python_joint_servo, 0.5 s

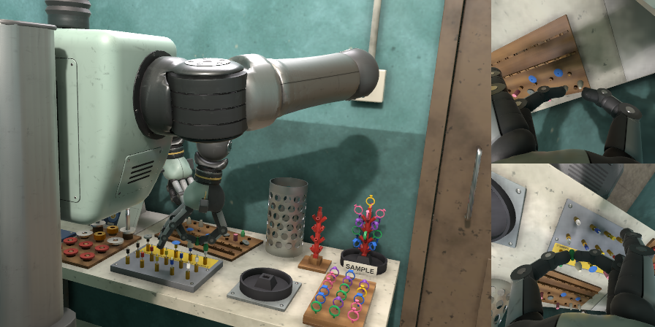R joints 100 29 -110 130 -65 -1 68, 353 -75 85, -7 12 -99, -49 86 14, 4, tips 0 -13 129, 23 78 145, 0 9 130, -23 78 145. L joints 98 24 -114 84 -61 10 27, 603 110 72, 5 -15 -99, 57 81 -9, 22, tips 0 22 129, 23 -102 129, 0 -18 130, -23 -101 131. Torso joints 723. Base. Camera -531 -540 500, 91 36 -22, 38 -92 5
right.servo_j([1.740, 0.514, -1.928, 2.273, -1.139, -0.015, 1.194])
right.gripper.move(0.004)
right.move_thumb(0.000, -0.013, 0.129)
right.move_index(0.023, 0.078, 0.145)
right.move_middle(0.000, 0.009, 0.130)
right.move_ring(-0.023, 0.078, 0.145)
left.servo_j([1.706, 0.426, -1.985, 1.470, -1.068, 0.178, 0.465])
left.gripper.move(0.022)
left.move_thumb(0.000, 0.022, 0.129)
left.move_index(0.023, -0.102, 0.129)
left.move_middle(0.000, -0.018, 0.130)
left.move_ring(-0.023, -0.101, 0.131)
torso.move(0.723)
base.move(0.000, 0.000, 0.000)

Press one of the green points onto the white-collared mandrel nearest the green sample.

right.servo_j([1.708, 0.513, -1.936, 2.258, -1.134, -0.045, 1.174])
right.gripper.move(0.000)
right.move_thumb(0.000, -0.008, 0.126)
right.move_middle(0.000, 0.002, 0.127)
left.servo_j([1.636, 0.323, -2.013, 1.257, -1.025, 0.213, 0.381])
left.move_thumb(0.000, 0.021, 0.129)
left.move_index(0.023, -0.103, 0.129)
left.move_middle(0.000, -0.019, 0.131)
left.move_ring(-0.023, -0.103, 0.129)
